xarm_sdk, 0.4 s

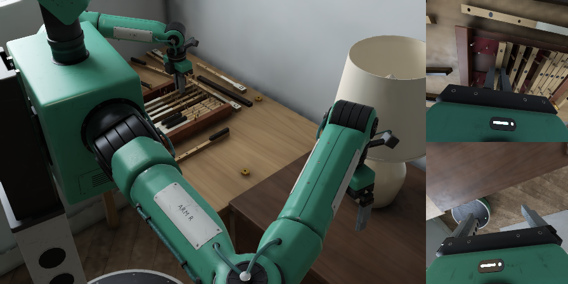R 416 -479 1058, 0 0 -100, 0 -100 0, 110. L 489 443 836, -1 0 -100, 17 -98 0, 11. Base. Camera -146 -1037 1824, 36 71 -61, 87 -49 -5
right.set_servo_cartesian([416.1, -478.8, 1058.2, -180.0, 0.2, 0.0])
right.set_gripper_position(850)
left.set_servo_cartesian([489.5, 443.4, 836.0, -179.8, 0.5, 9.9])
left.set_gripper_position(88)
base.move(0.0, 0.0, 0.0)

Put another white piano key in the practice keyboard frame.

right.set_servo_cartesian([416.0, -478.8, 1058.3, -179.9, 0.2, 0.0])
left.set_servo_cartesian([489.4, 443.1, 833.6, -179.8, 0.6, 9.9])
left.set_gripper_position(3)
